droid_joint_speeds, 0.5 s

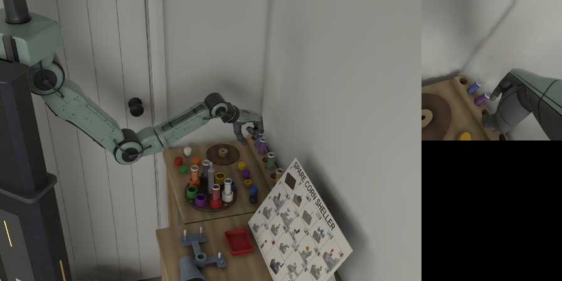R joints 41 28 83 6 -64 -15, 645 -442 126, 11 -17 -98, 87 -45 18, 22, tips 19 28 149, 20 85 150, 8 52 90, -13 48 79. Torso joints 667. Base. Camera -1024 -1097 1415, 72 36 -59, 45 -89 1

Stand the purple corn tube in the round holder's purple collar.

[0.02, 0.34, -0.68, 0.31, 0.33, -0.50, 0.81, 0.000, 0.000, 0.000, 0.000, 0.000, 0.000, 0.000, 0.000, 0.000, 0.000, 0.000, 0.000, 0.000, 0.000, 0.000, 0.000]
